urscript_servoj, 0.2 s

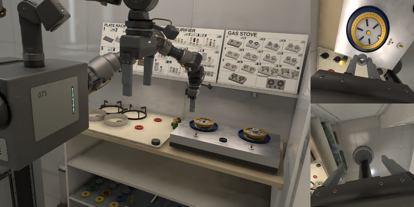R joints 164 -1 -141 92 -32 72 -172, 451 -76 479, 0 0 -100, 0 -100 0, 110. L joints -41 127 -4 68 -49 42 -80, 440 717 179, 0 0 -100, 4 -100 0, 29. Torso joints 722. Base. Camera 699 -650 631, -32 90 -30, 94 35 5
servoj([2.8595, -0.0158, -2.4563, 1.6137, -0.5540, 1.2522, -3.0048]) # right
rq_move(0) # right
servoj([-0.7173, 2.2113, -0.0688, 1.1945, -0.8574, 0.7408, -1.3909]) # left
rq_move(189) # left
set_torso([0.722])
set_base([0.000, 0.000, 0.0000])

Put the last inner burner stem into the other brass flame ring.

servoj([2.8653, -0.0124, -2.4516, 1.6212, -0.5551, 1.2500, -3.0011]) # right
servoj([-0.7049, 2.2073, -0.0732, 1.2033, -0.8607, 0.7346, -1.3924]) # left
rq_move(211) # left
set_base([0.043, 0.000, -0.0001])
